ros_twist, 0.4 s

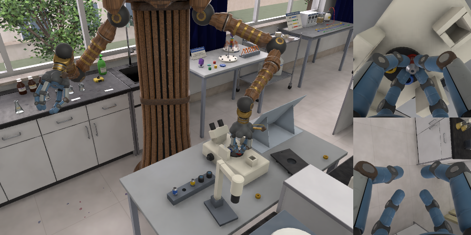R 623 -519 469, 67 -21 -71, -20 -98 10, 50, tips 0 -35 179, 35 0 179, 0 35 179, -35 0 179. L 533 412 125, 1 0 -100, 85 52 1, 18, tips 0 18 179, 18 -1 179, -2 -19 179, -20 0 178. Base. Camera 1729 33 1073, -85 2 -52, 4 100 -2

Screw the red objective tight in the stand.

right_twist: {linear: {x: 0.000, y: 0.000, z: 0.000}, angular: {x: 0.00, y: 0.00, z: 0.00}}
right_gripper: {position: 0.050}
right_thumb: {thumb_x: 0.000, thumb_y: 0.000, thumb_z: 0.000}
right_index: {index_x: 0.000, index_y: 0.000, index_z: 0.000}
right_middle: {middle_x: 0.000, middle_y: 0.000, middle_z: 0.000}
right_ring: {ring_x: 0.000, ring_y: 0.000, ring_z: 0.000}
left_twist: {linear: {x: 0.000, y: 0.000, z: 0.000}, angular: {x: 0.00, y: 0.00, z: -1.05}}
left_gripper: {position: 0.003}
left_thumb: {thumb_x: 0.000, thumb_y: 0.000, thumb_z: 0.000}
left_index: {index_x: 0.000, index_y: 0.000, index_z: 0.000}
left_middle: {middle_x: 0.000, middle_y: 0.000, middle_z: 0.000}
left_ring: {ring_x: -0.002, ring_y: -0.007, ring_z: 0.001}
cmd_vel: {linear: {x: 0.000, y: 0.000}, angular: {z: 0.000}}
